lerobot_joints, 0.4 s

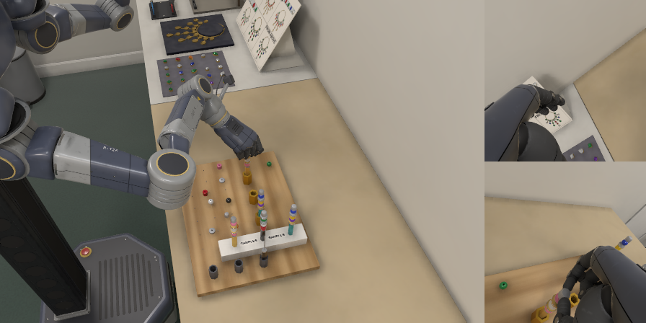R joints 13 75 -93 81 37 -93 118, 573 -62 148, 15 10 -98, 69 -72 3, 2, tips 17 34 106, 18 58 108, 6 45 63, -10 41 57, -22 41 51. L joints 47 77 -28 93 52 -115 13, 505 339 416, 0 0 -100, -100 0 0, 96, tips 15 12 123, 21 -106 124, 4 -106 125, -13 -107 122, -28 -104 102. Torso joints 627. Base. Camera 390 -814 974, 14 65 -74, 97 -23 -1
{"right_j1.pos": 13.3, "right_j2.pos": 75.1, "right_j3.pos": -93.3, "right_j4.pos": 80.6, "right_j5.pos": 36.7, "right_j6.pos": -93.3, "right_j7.pos": 118.5, "right_grip.pos": 2, "right_thumb_x.pos": 17.0, "right_thumb_y.pos": 33.9, "right_thumb_z.pos": 106.1, "right_index_x.pos": 18.5, "right_index_y.pos": 57.5, "right_index_z.pos": 108.3, "right_middle_x.pos": 6.5, "right_middle_y.pos": 44.6, "right_middle_z.pos": 62.9, "right_ring_x.pos": -10.2, "right_ring_y.pos": 41.5, "right_ring_z.pos": 56.9, "right_little_x.pos": -21.6, "right_little_y.pos": 41.0, "right_little_z.pos": 51.5, "left_j1.pos": 47.4, "left_j2.pos": 76.5, "left_j3.pos": -27.8, "left_j4.pos": 93.2, "left_j5.pos": 51.7, "left_j6.pos": -115.4, "left_j7.pos": 13.0, "left_grip.pos": 100, "left_thumb_x.pos": 15.1, "left_thumb_y.pos": 12.0, "left_thumb_z.pos": 123.1, "left_index_x.pos": 21.1, "left_index_y.pos": -105.7, "left_index_z.pos": 124.2, "left_middle_x.pos": 4.0, "left_middle_y.pos": -106.2, "left_middle_z.pos": 125.3, "left_ring_x.pos": -12.5, "left_ring_y.pos": -106.9, "left_ring_z.pos": 121.5, "left_little_x.pos": -28.1, "left_little_y.pos": -104.4, "left_little_z.pos": 102.2, "t1.pos": 626.8, "forward.pos": 0.0, "left.pos": 0.0, "turn_left.pos": 0.0}

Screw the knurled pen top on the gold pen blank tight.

{"right_j1.pos": 10.6, "right_j2.pos": 74.7, "right_j3.pos": -91.8, "right_j4.pos": 77.4, "right_j5.pos": 37.4, "right_j6.pos": -97.3, "right_j7.pos": 121.7, "right_grip.pos": 0, "right_thumb_x.pos": 18.0, "right_thumb_y.pos": 38.7, "right_thumb_z.pos": 103.3, "right_index_x.pos": 19.6, "right_index_y.pos": 51.6, "right_index_z.pos": 105.3, "right_middle_x.pos": 6.5, "right_middle_y.pos": 44.6, "right_middle_z.pos": 62.8, "right_ring_x.pos": -10.1, "right_ring_y.pos": 42.4, "right_ring_z.pos": 56.0, "right_little_x.pos": -21.6, "right_little_y.pos": 41.9, "right_little_z.pos": 50.5, "left_j1.pos": 47.4, "left_j2.pos": 76.5, "left_j3.pos": -27.7, "left_j4.pos": 93.2, "left_j5.pos": 51.7, "left_j6.pos": -115.4, "left_j7.pos": 13.0, "left_grip.pos": 100, "left_thumb_x.pos": 15.1, "left_thumb_y.pos": 12.0, "left_thumb_z.pos": 123.1, "left_index_x.pos": 21.1, "left_index_y.pos": -105.7, "left_index_z.pos": 124.2, "left_middle_x.pos": 4.0, "left_middle_y.pos": -106.2, "left_middle_z.pos": 125.3, "left_ring_x.pos": -12.5, "left_ring_y.pos": -106.9, "left_ring_z.pos": 121.5, "left_little_x.pos": -28.1, "left_little_y.pos": -104.4, "left_little_z.pos": 102.2, "t1.pos": 626.8, "forward.pos": 0.1, "left.pos": 0.1, "turn_left.pos": 0.0}
